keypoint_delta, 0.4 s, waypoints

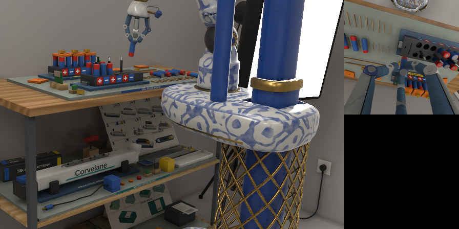R -136 144 1746, -9 99 10, -87 -3 -50, 19, tips 0 -16 145, 16 8 146, -17 8 146. Base. Camera 1186, 1 24 97, 100 -5 0

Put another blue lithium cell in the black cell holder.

R422477458497500483539503480t500500500i496499498m504500499 B500500500
